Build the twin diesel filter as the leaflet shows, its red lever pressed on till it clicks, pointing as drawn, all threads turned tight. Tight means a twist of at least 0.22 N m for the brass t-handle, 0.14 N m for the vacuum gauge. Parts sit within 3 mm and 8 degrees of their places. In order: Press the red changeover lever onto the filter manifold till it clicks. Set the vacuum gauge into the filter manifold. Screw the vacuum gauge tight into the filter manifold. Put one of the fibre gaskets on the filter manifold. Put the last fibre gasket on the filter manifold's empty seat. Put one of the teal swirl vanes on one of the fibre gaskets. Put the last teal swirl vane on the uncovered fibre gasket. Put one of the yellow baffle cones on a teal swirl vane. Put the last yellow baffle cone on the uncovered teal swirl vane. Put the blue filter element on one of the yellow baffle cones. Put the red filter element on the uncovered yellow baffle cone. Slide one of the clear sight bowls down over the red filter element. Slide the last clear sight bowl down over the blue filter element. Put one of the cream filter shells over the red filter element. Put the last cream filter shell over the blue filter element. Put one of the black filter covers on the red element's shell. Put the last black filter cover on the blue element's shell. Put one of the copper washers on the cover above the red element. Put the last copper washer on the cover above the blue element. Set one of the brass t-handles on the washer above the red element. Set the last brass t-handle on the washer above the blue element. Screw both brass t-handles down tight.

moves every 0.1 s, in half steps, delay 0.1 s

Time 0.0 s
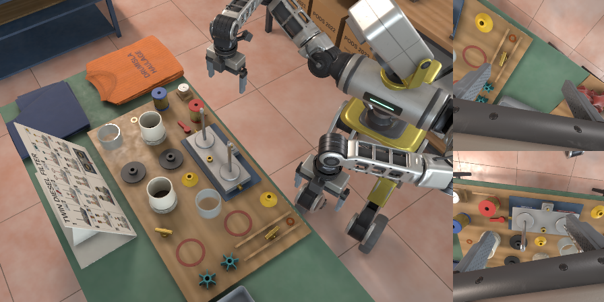C555 R495744477500600500581500441110e527702541 L556750379500600500581500441110e626707370

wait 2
R498502500498500498500
R498506498496500499500
R495510497492502497500e493524509
R495514495489502495500e487534510
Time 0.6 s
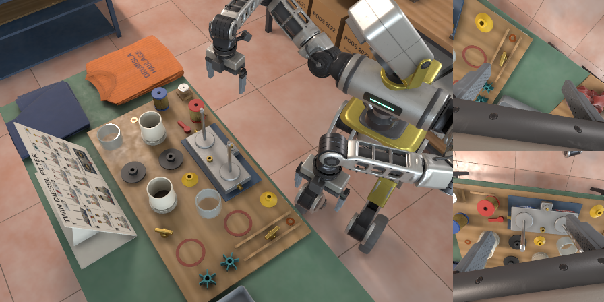C555 R494745477502600495580496440110e526704542 L556750379500600500581500441110e626707370

R493518493487502494500e486542512
R492522487485500492500e481548509
R493524479481500493500e478556505
R494526469481498491500e474562500
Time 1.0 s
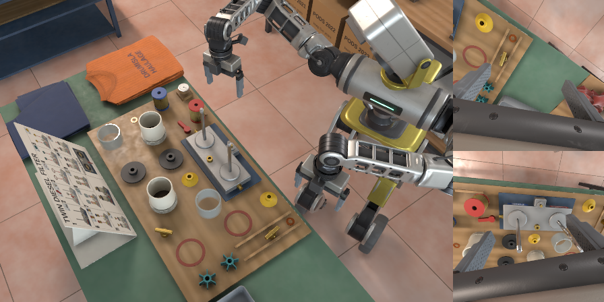C555 R492750473507598483579484441110e522715544 L556750379500600500581500441110e626707370

R496526458481496491500e468564490
R499526448479492491500e465566481
R503522437479490491500e462568471
R510516424479486493500e458560457
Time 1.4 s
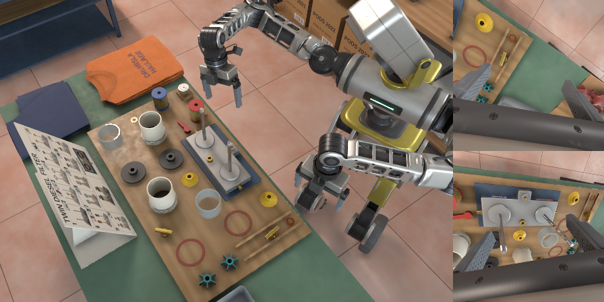C555 R493755461516594469581469450110e515729539 L556750379500600500581500441110e626707370

R514510413481484495500e458554445
R518506413485482496500e459542437 Le500500500
R517502421492482497500e463528436
R515498433498484500500e470512440
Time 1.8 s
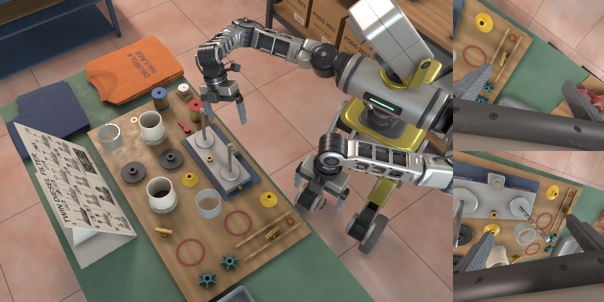C555 R497756443524590464586463464110e506738526 L556750379500600500581500441110e626707370

R509502450504486501500e477498447 Le500498500
R501502464508488503500e481488452 Le500500502
R498498472513490504500e484480454 Le502500502
R497494476515492506500e486474456 Le500502500
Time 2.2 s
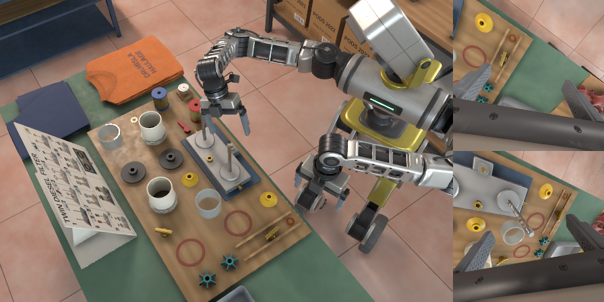C555 R497756436524593473590468469110e502736515 L556750379500600500581500441110e626706371

R495492478515492508500e490470457
R491488481516494512500e492466459
R490484485516496514500e498458468
R489480491514496514500e500456474
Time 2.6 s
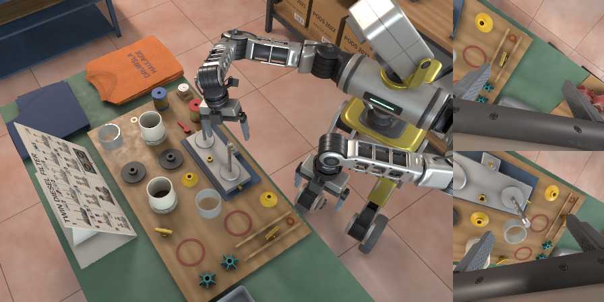C555 R495753432517597485593480470110e500729506 L556750379500600500581500441110e626707370

R485478494514498514500e503458475
R486478498514500512500e503462477
R486478500512502513500e503468479
R486478502510502513500e506466487
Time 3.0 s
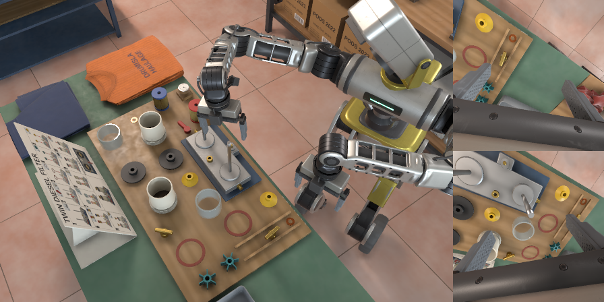C555 R493749431508599493595490469110e501721501 L556750379500600500581500441110e626707370

R486482504510502511500e507470489
R488482504507502509500e505478489
R492486503505502507500e505480495
R496492503505502505500
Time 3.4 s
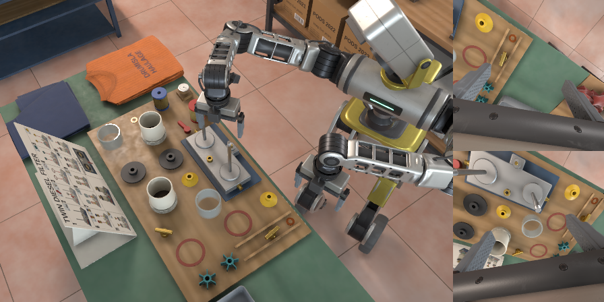C555 R490745432500600499594499467110e502715499 L556750379500600500581500441110e626707370

R498496502
R498498500
hold
hold
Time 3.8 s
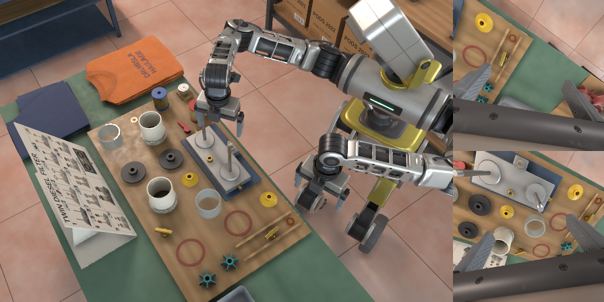C555 R490744432500600500594500467110e502714499 L556750379500600500581500441110e626707370

hold
B500500499
B500500494
B500500487
B500500478
B501500470
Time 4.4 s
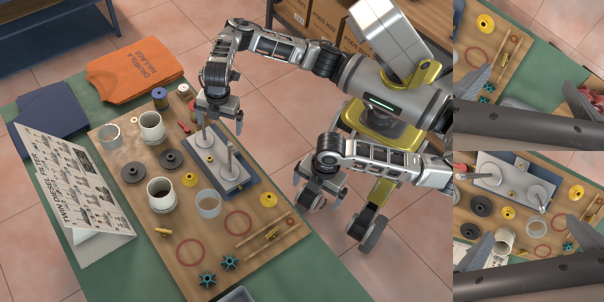C555 R489744437500600500593500463110e503714503 L552750382500600500579500438110e623707371

R500500502 L498500502 B501500462
B501500455
B501500449
R500500502 B501500443
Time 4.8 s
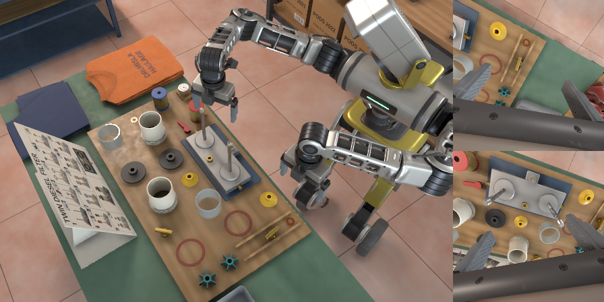C555 R485744455500600500587500451110e509714519 L541750392500600500570500428110e609707372

B501500437
R498500502 B501500432
B501500427
B501500423
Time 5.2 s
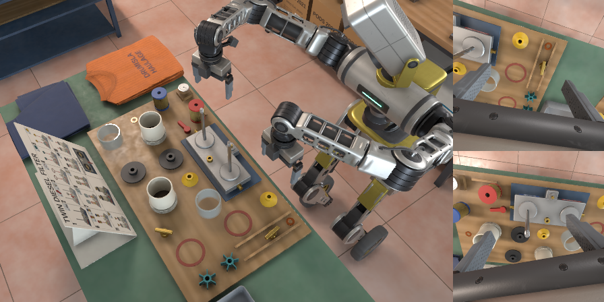C555 R484745484500600500576500435110e520714541 L526750410500600500554500416110e589707377

B502500421
B502500419
L498500500 B502500417
B501500416
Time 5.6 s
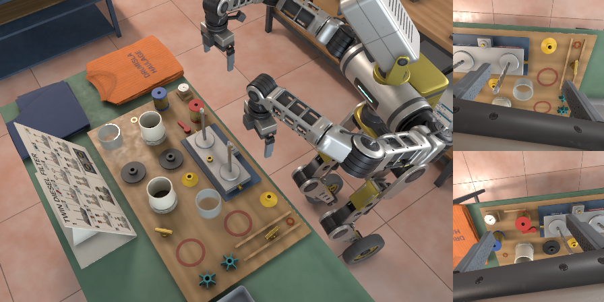C555 R491745517500600500558500418110e540714564 L514750436500600500532500405110e566707388

L500500502 B501500417
R502500500 B501499418
B502499420
B502500422
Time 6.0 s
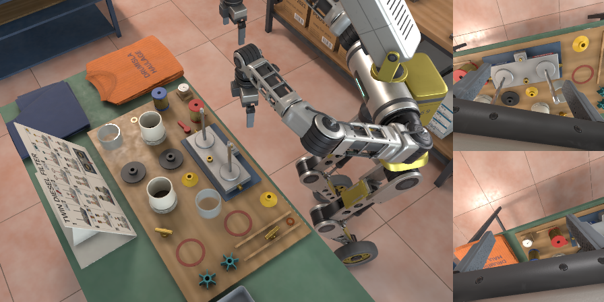C555 R504745545500600500538500408110e565714582 L509750461500600500510500401110e547707405

B501500426
B501500430
B501500435
L500500498 B501500440
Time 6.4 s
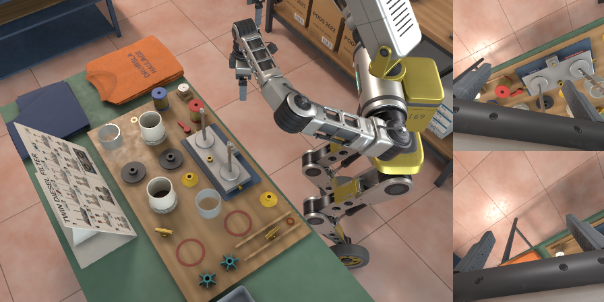C555 R525745572500600500515500401110e590715592 L509750489500600500486500401110e535707423

B501500446
B501500453
R498500498 B501500460
B500500467
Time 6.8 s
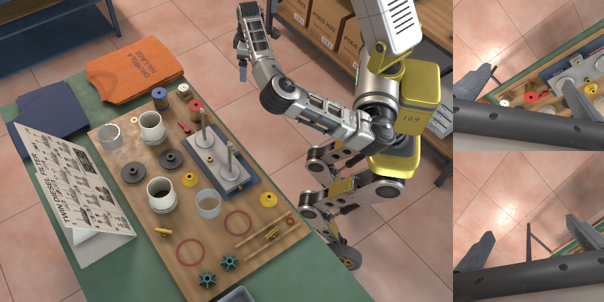C555 R539745584500600500502500400110e608714596 L512750504500600500473500404110e528707436

B500500474
L500500498 B500500483
R498500498 B501500491
B504500497
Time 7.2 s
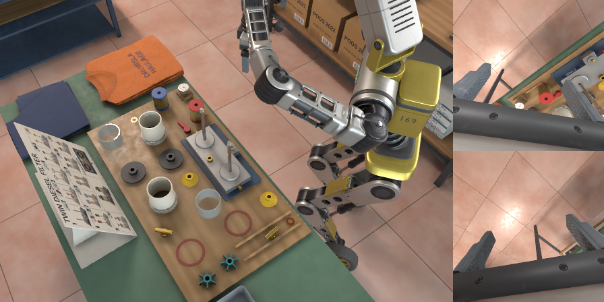C555 R547745589500600500495500400110e615714596 L515750511500600500466500406110e526707441

B512500500
B525500501
B539500500
B550500500
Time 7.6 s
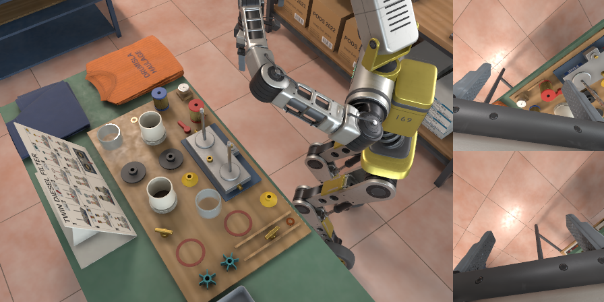C555 R538744592500600500495500400110e605714600 L506750515500600500466500406110e517707444

B557500500
B561500500
B562500500
B560500500
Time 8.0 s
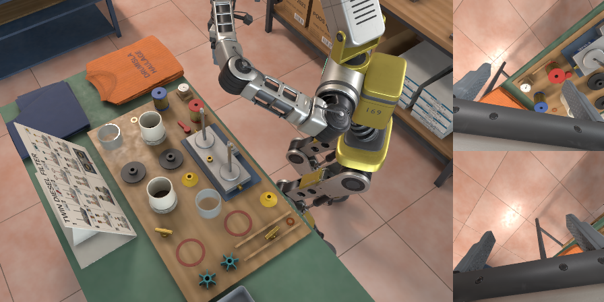C555 R517745600500600500495500400110e581714608 L484750522500600500466500406110e493707453

B554500500
B545500500
B534500500
B522500500
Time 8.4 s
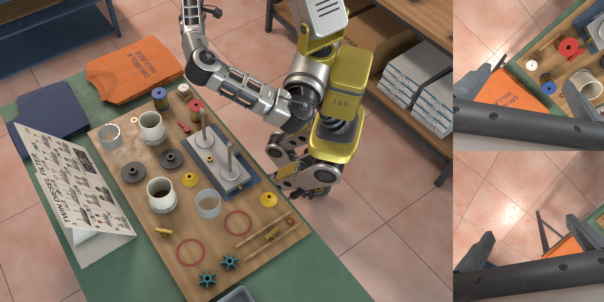C555 R495745608500600500495500400110e562714615 L463750530501600500466500406110e474707460

R502498500 B509500501
B501500505
B499500513
B500500522
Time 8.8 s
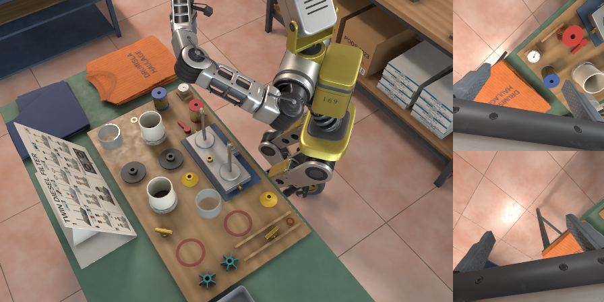C555 R490744608500600500496500400110e557714616 L460750529500600500468500405110e472707459

L498502498 B501500531
R498500498 B501500539
L500500498 B501500548
L498500498 B502500555
